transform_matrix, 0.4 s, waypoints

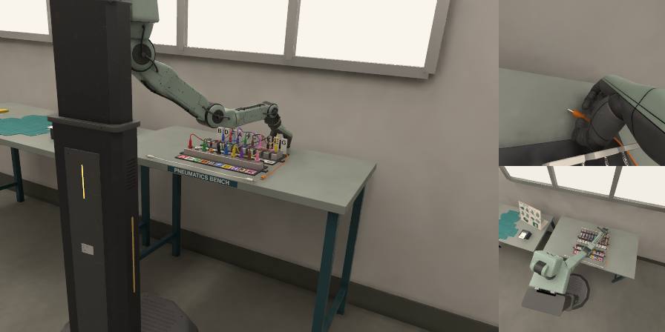R 822 -323 863, 10 16 -98, 82 -57 -1, 11, tips 22 35 129, 24 78 130, 7 52 89, -13 49 79. Base. Camera -1080 -839 1400, 90 31 -31, 35 -94 7
matrix: 0.566 0.818 0.101 0.822 0.804 -0.575 0.155 -0.323 0.185 -0.007 -0.983 0.863; gripper: 0.011; thumb: 0.022 0.035 0.129; index: 0.024 0.078 0.130; middle: 0.007 0.052 0.089; ring: -0.013 0.049 0.079
base: 0.000 0.000 0.000

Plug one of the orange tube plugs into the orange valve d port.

matrix: 0.570 0.814 0.108 0.821 0.799 -0.580 0.157 -0.322 0.191 -0.004 -0.982 0.855; gripper: 0.000; thumb: 0.024 0.053 0.121; index: 0.026 0.061 0.123; middle: 0.008 0.052 0.085; ring: -0.013 0.049 0.075
